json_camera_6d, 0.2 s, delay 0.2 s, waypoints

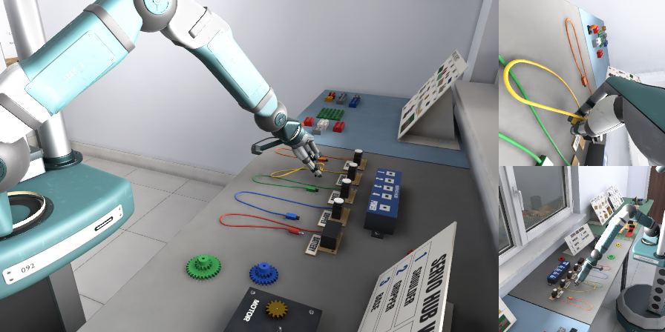R 183 10 959, 51 83 23, 36 -45 82, 3, tips 9 30 126, 16 53 126, 7 44 67. Base. Camera 452, 1 -90 -44
{"arm": {"position": [0.183, 0.010, 0.959], "rotation": [-0.781, 0.339, 0.524, 0.356, -0.449, 0.820], "gripper": 0.003, "thumb": [0.009, 0.030, 0.126], "index": [0.016, 0.053, 0.126], "middle": [0.007, 0.044, 0.067]}, "base": [0.000, 0.000, 0.000]}

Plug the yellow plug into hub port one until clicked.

{"arm": {"position": [0.188, 0.012, 0.957], "rotation": [-0.664, 0.611, 0.431, 0.176, -0.432, 0.884], "gripper": 0.000, "thumb": [0.015, 0.046, 0.123], "index": [0.017, 0.046, 0.123], "middle": [0.007, 0.044, 0.067]}, "base": [0.000, 0.000, -0.001]}
